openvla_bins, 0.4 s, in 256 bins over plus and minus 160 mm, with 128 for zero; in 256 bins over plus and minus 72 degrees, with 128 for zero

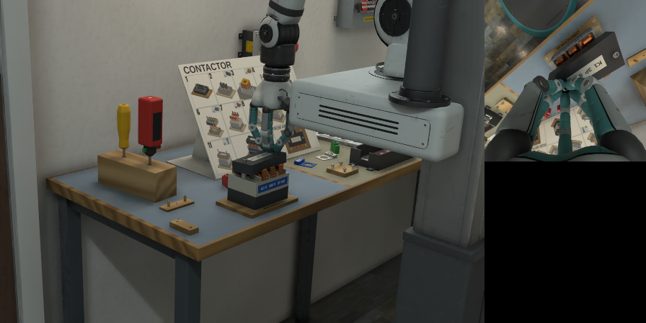R 68 -38 1508, -4 95 31, -73 -24 64, 13, tips 0 -14 146, 14 -5 146, 8 12 146, -8 11 146, -14 -5 147. Base. Camera 548, 4 -95 -30

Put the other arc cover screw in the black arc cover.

133 129 125 128 128 128 19 128 128 129 127 129 129 128 128 128 128 128 128 128 128 128 128 128 128
